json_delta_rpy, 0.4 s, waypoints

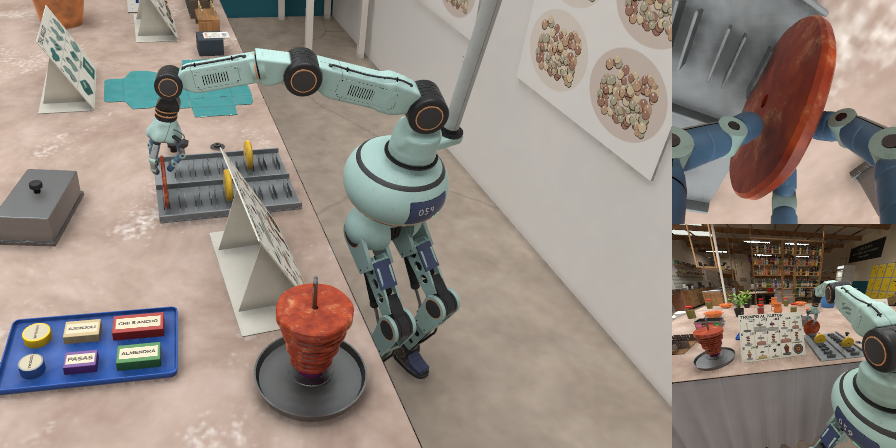R -361 -674 128, -6 -16 -98, -34 -92 17, 33, tips 0 -25 146, 21 12 146, -21 13 147. Base. Camera 1196 -1258 1060, -65 51 -56, 58 81 6

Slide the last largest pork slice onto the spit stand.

{"arm": {"position": {"x": -0.1, "y": 0.0, "z": 0.1}, "grip": 0.16, "thumb": {"thumb_x": 0.0, "thumb_y": 4.0, "thumb_z": 0.0}, "index": {"index_x": -4.0, "index_y": -2.0, "index_z": 0.0}, "middle": {"middle_x": 5.6, "middle_y": -3.4, "middle_z": 0.1}}}
